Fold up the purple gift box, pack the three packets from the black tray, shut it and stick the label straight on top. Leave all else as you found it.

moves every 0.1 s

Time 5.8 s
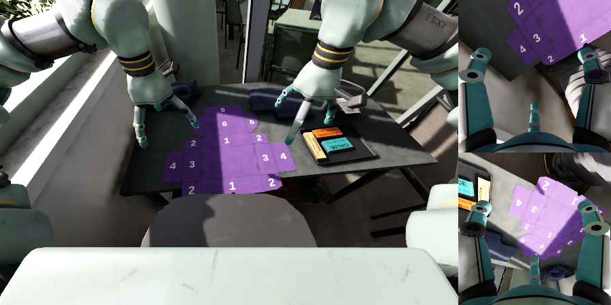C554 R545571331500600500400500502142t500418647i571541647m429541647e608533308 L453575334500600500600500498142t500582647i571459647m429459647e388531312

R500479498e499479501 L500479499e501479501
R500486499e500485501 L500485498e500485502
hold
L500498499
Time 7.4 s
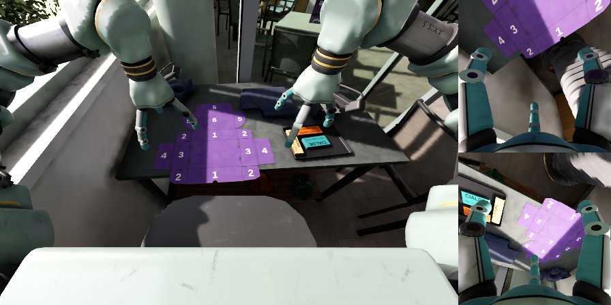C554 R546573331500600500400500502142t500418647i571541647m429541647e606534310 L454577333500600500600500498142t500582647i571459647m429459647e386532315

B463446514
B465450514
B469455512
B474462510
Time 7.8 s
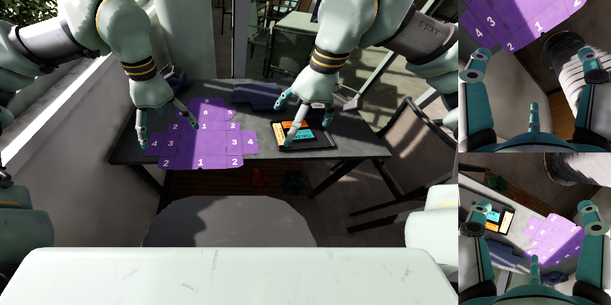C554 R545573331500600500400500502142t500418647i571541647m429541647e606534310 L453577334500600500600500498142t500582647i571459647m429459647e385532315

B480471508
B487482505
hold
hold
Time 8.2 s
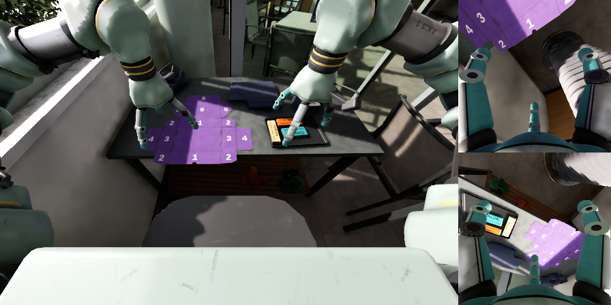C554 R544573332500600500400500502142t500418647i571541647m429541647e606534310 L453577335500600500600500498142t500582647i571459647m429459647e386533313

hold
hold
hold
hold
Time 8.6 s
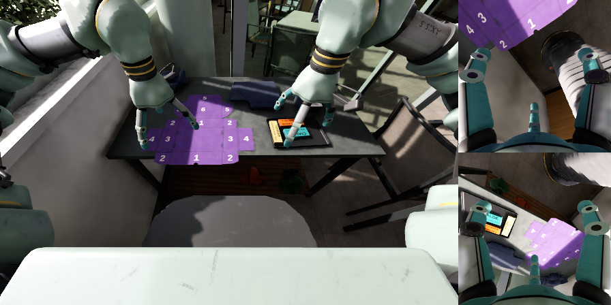C554 R545573331500600500400500502142t500418647i571541647m429541647e609534308 L454577334500600500600500498142t500582647i571459647m429459647e389532312

hold
hold
hold
hold
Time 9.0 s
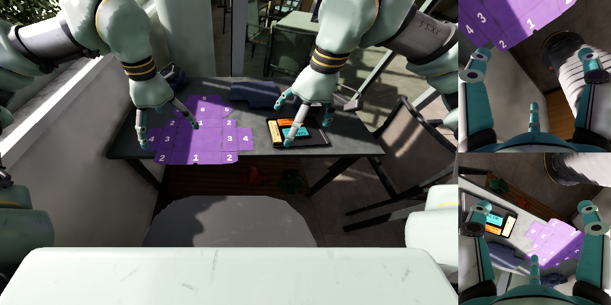C554 R545573331500600500400500502142t500418647i571541647m429541647e608534308 L453577334500600500600500498142t500582647i571459647m429459647e388532312

hold
hold
hold
hold
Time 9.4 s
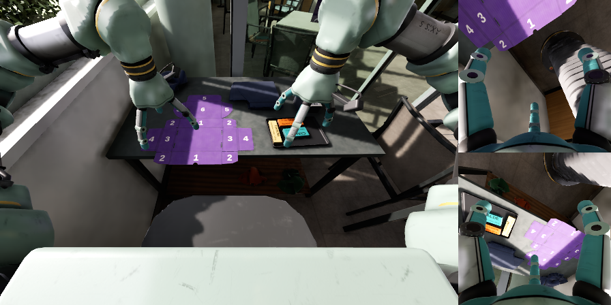C554 R545573331500600500400500502142t500418647i571541647m429541647e608534308 L453577334500600500600500498142t500582647i571459647m429459647e388532312

E500499
hold
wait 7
Le501490498
Le499480494
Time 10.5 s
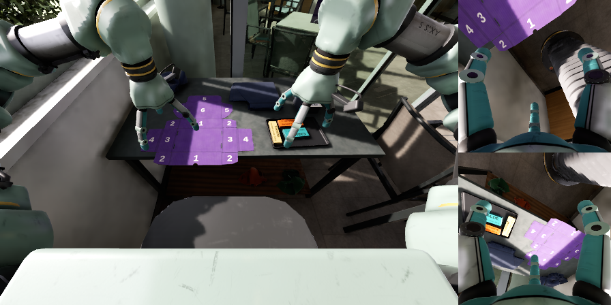C554 R545573331500600500400500502142t500418647i571541647m429541647e608534308 L454577334500600500600500498142t500582647i571459647m429459647e388532312

Le500472492
Le501470491
Le502471491
Le503470490
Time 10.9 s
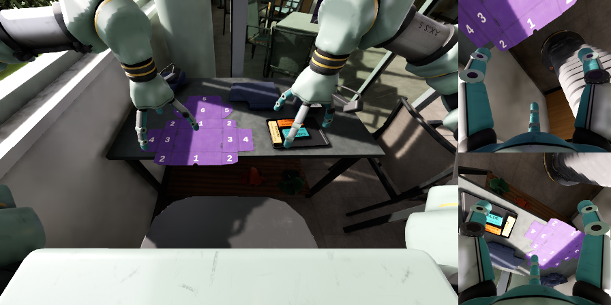C554 R545573331500600500400500502142t500418647i571541647m429541647e608534308 L453577334500600500600500498142t500582647i571459647m429459647e388521308

Le506469490
Le508468490
Le509471491
hold
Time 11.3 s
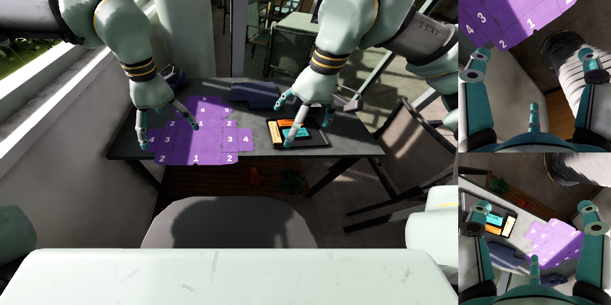C554 R545573331500600500400500502142t500418647i571541647m429541647e608534308 L454577334500600500600500498142t500582647i571459647m429459647e390510304

hold
hold
hold
R492513517504491499500t500506500i495497500m505497500 L490512517501488495500t500494500i495503500m505503500
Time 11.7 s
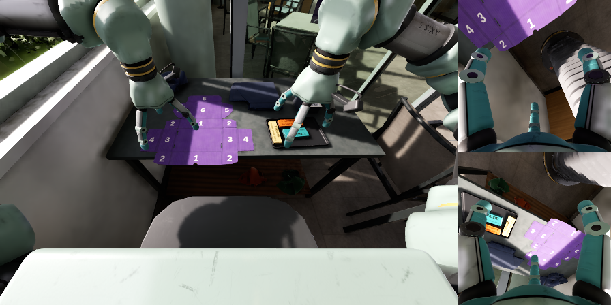C554 R545573331500600500400500501142t500418647i570541647m430541647e608534308 L454577334500600500600500498142t500582647i571459647m429459647e390508304

R484527534509482498500t500512500i490494500m510494500 L480525534503477491500t500488500i489506500m511506500
R477538547512475497500t500511500i490494500m510494500 L471537548503468487500t500489500i490506500m510506500e476538499
R475539551513473496500t500509499i491495499m509495499 L469539551504467487500t500491500i491505500m509505500e478539499
R476539550513473496500t500506500i491495500m509495500 L470538550504466487500t500494500i490506500m510506500e481539499
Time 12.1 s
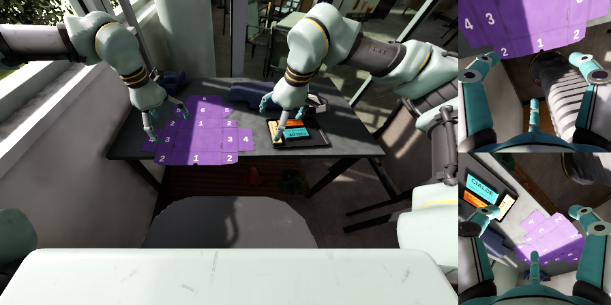C554 R538586348502599513404506472118t500433647i557533647m443533647e602539313 L445590351514599506592485535118t500568647i558466647m442466647e383519303

R478539549514473497500t500505500i490495500m510495500 L472536548505466487500t500495500i490506500m510506500e485538500
R479540549514473497500t500506500i490494500m510494500 L472536548505466487500t500495500i491505500m509505500e488540501
R479540549514473497500t500507500i490494500m510494500 L472537548504466487500t500493500i490506500m510506500e492538502
R478539550514473497500t500508500i490494500m510494500 L473537549504466487500t500492500i490506500m510506500
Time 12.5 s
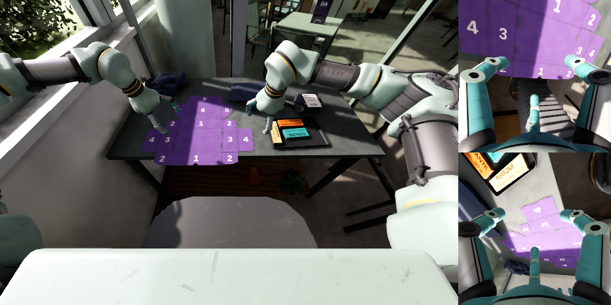C554 R530601367499596529419516444094t500440647i545526647m455526647e595547318 L435603369525595518566469568094t500560647i546474647m454474647e378533303

R478540550514473497500t500508500i490494500m510494500 L473537550504466487500t500492500i490506500m510506500
R478539551514473497500t500508500i490494500m510494500 L473537550505466487500t500491500i490506500m510506500
R479540550514473497500t500508500i496497500m504497500 L474537549505466487500t500491500i496502500m504502500
R479540550513474497500t500508500i496498500m504498500 L475537548505466487500t500492500i496502500m504502500
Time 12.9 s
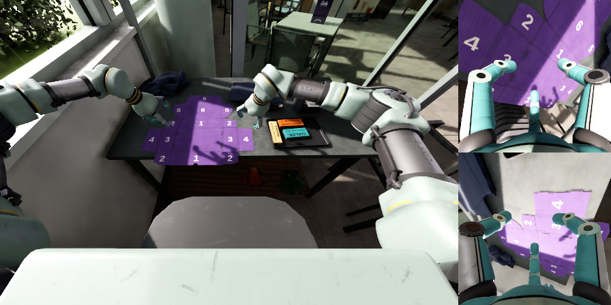C554 R522615385491590542442530424073t500451647i536521647m464521647e588558321 L426617388529590534527458587073t500549647i536479647m464479647e379545305

R480540550514474497500t500511500 L475536549505466487500t500489500
R479539551514473497500t500506499i489494498m511494498 L475536550505466487500t500494499i489506498m511506498
R481537548513474498500t500502500i499499500m501499500 L477534547505468487500i499501500m501501500
R486527536510481498500t500505499i496497499m504497499 L485524533503477491500t500498500
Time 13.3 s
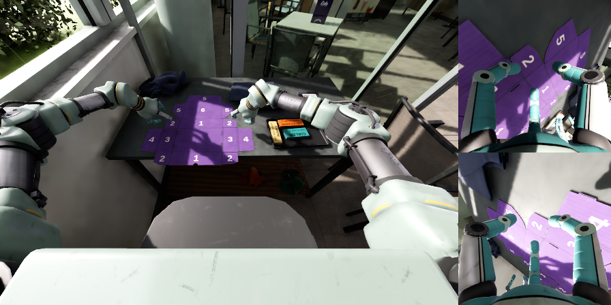C554 R515629404479584550469543415060t500458646i531518646m469518646e577569323 L416630406526583549484454587060t500541646i531482646m469482646e385559309

R492516521507489499500t500502500i504502500m496502500 L493511517502487495500
Ri503502500m497502500 L500501505i502499500m498499500
hold
hold
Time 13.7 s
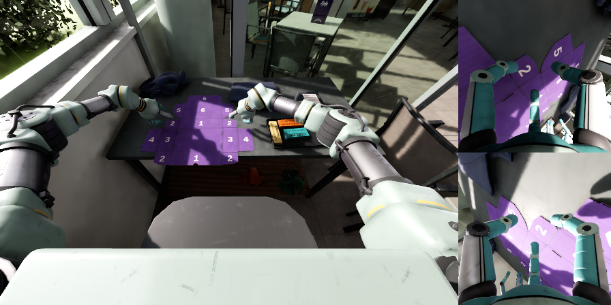C554 R513632407477582553475547415062t500460646i533519646m466519646e573573323 L415632409525582552477453585063t500540647i534481647m466481647e388562311

hold
hold
hold
hold
L502497497
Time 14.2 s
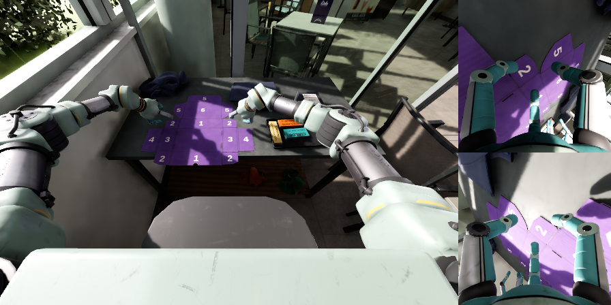C554 R513632407477582553475547415062t500460646i534519646m466519646e573573323 L415632409525582552477453585063t500540647i534480647m466480647e388562311

R502497497 L502495496
hold
hold
hold
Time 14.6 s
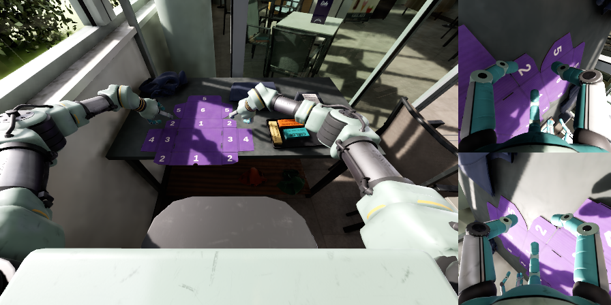C554 R514632407477582553475547416062t500460646i534519646m466519646e574573323 L415632408525582552477453585063t500540647i534480647m466480647e387562311

R500508499 L502507499
R500517500500499500500 L502517500
R499524499 L502524499
R500521498 L502522498501501501500
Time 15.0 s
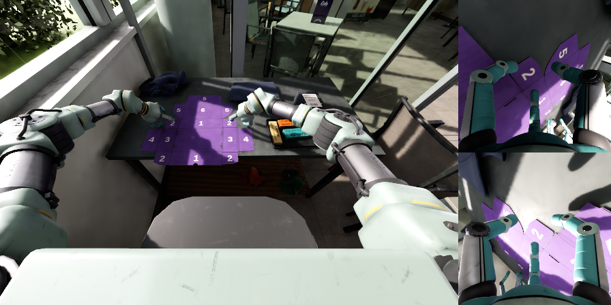C554 R513638407476582552476547415062t500460646i534519646m466519646e572576323 L415638409525582551477453585063t500540647i534480647m466480647e389565312

R501514491500500501500 L507513492
R503505485 L511505485
R511500477 L518501476500500500500
R518500471 L522500470i501496501
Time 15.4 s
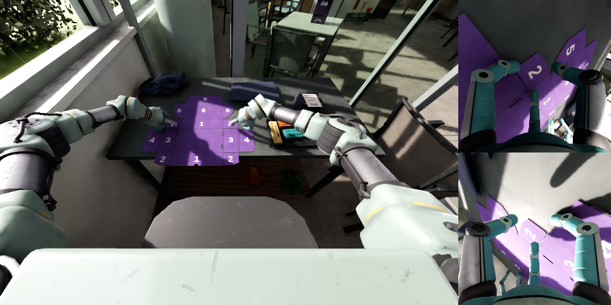C554 R515641402476582552475547415061t500460646i533518646m466519646e575579321 L419641404525582552478452585061t500540647i533484646m466480647e387566310

R525500468i502502501 L527499467e488488492
R526500467 L528499466i502494501
R525499469i502503501 L527500468i502494501
R521500473i502503501 L522500472i502494501
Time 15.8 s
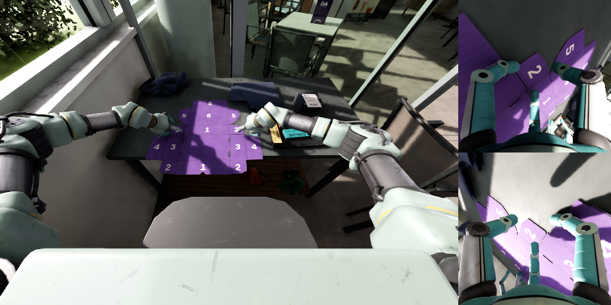C554 R523641391476582553475547415061t500460646i533518646m466519646e589579316 L428641393525582552478452585062t500540647i534483646m466480647e382562307

R516500480i503504501 L517501478i502493501
R511500487 L512501484
R506500493i504505501 L507501490i502493501
R503500496 Li502492501
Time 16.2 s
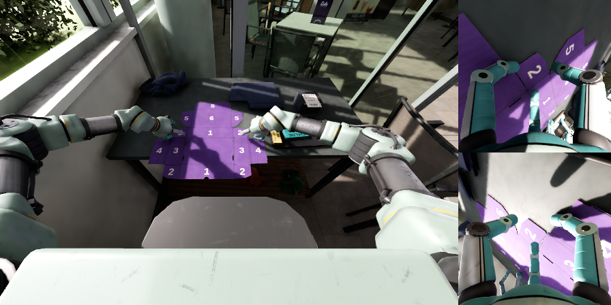C554 R527641387476582552475547415061t500460646i533518646m466519646e595579312 L431641389525582552478452585062t500540647i534482646m466480647e380562305

L502501497
hold
Ri505505501 Li503492501
R500497499 L502498498i503491501
R499485498499499499500i506506501 L502485497
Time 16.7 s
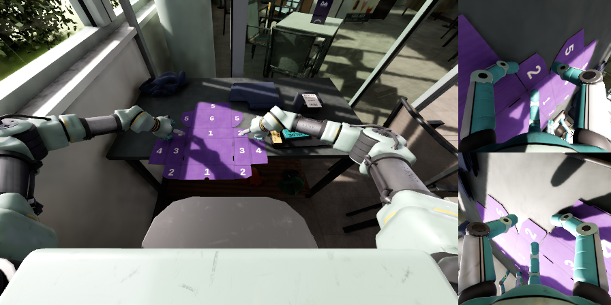C554 R527641387476582552476547415063t500460646i534520647m466519646e595579312 L432640389525582552478452585063t500540647i533480647m466480647e380562305

R496472496498497498500t500496501i509508501m496502501 L501471497500501499500t500496500i497498501m504502500
R485472487495492495500t500495500i507505500m495503500e491473515 L500467498500503500500t500495500i497504500m505502500
R474484477490485491500i502500499 L498473498501506500500t500495500m504502500e497484500
R462498468486479486500t500498500i499497499 L498484498501509500500i498504498m503502499
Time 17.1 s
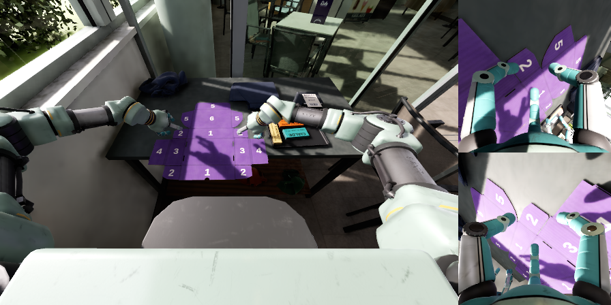C554 R521633382477587543489541409075t500456646i541525647m462522646e593571316 L431630388527582551482452586055t500534647i532481647m470482647e378556304

R458506465484476484500m499501500 L497489499502511499500t500493498i491507497m509505497
R455509462484475483500 L497492500501512499500t500499500i498502500m500501500
R455511461484475484500 L497493499501512500500t500501500m498499501
R455511461484475484500 L498492499501511500500t500503501
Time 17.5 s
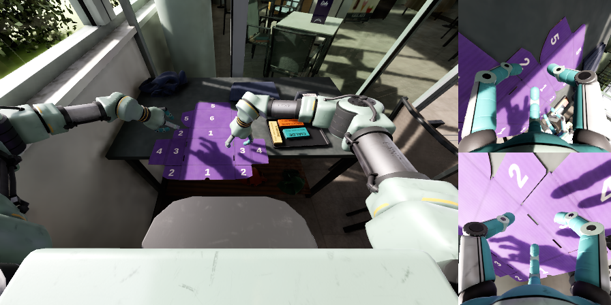C554 R505637368486597518525521405074t500455647i540523646m461522646e577564324 L430628388535581548495451587049t500533646i528484646m472484646e377554303

R458512463484476485500i499500500 L498492498502511500500
R465513469487480487500 L498492498502511500500
R475515477491486491500 L499493498502512500500
R487516487496492495500 L499492498501512500500
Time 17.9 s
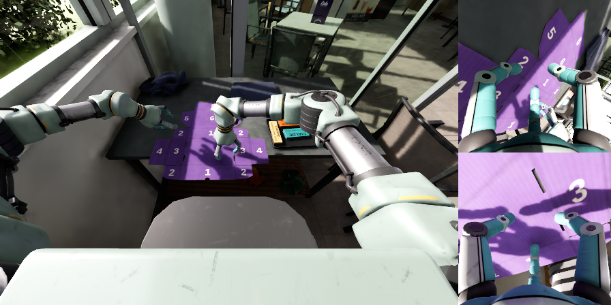C554 R493643358499600501548501412074t500455647i539523646m461523646e557563328 L430626388542580544507449586051t500534647i529483647m471483647e376555302

R496516493500497498500 L499492498501512500500
R500510497505499500500 L499492499501511500500
R501508497509500500500 L499493499502511500500
R501507497511500500500i499499501 L498495500501511500500
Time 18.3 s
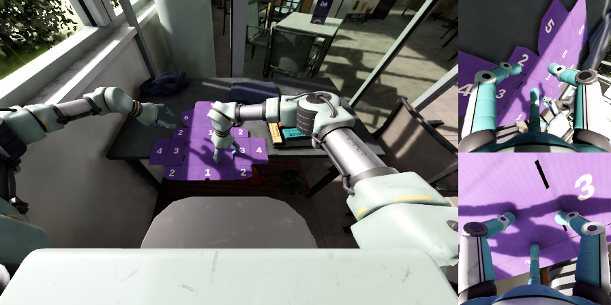C554 R492644357500600507549506413074t500455647i540523646m462523646e554564329 L429623388547579539518448583051t500534647i529483647m471483647e376556302

R501507497512500500500m499500501 L498498501501511500500
R502507497512500501500 L499505503501509500500
R502507497512500501500m498500502 L501513504501506500500
R502507498510500501500i498498501 L503523506501503500500
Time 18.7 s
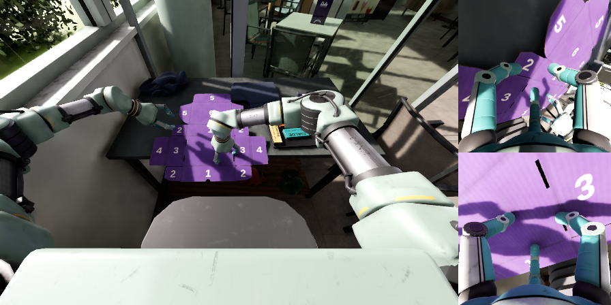C554 R492644357500598521549518415074t500455647i540523646m462522646e557563329 L428626389551578535527447580051t500534647i529483647m471483647e378559304

R502507499507500501500m498500502 L504529508
L508528508500501500500
Rm497500502 L512521506
Ri497498502 L517508502500500501500
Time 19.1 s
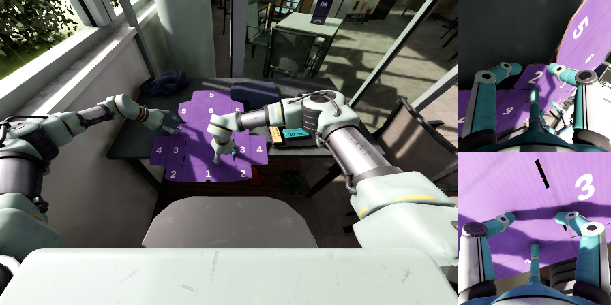C554 R492644357500597525549521416074t500455647i540523646m462522646e557563329 L431635392552578534527447580051t500534647i529483647m471483647e382565307

L519495499
L519481495500499502500
Ri497498501 L518473493499499504500
R501508501501500501500m496501501 L521470492498498508500
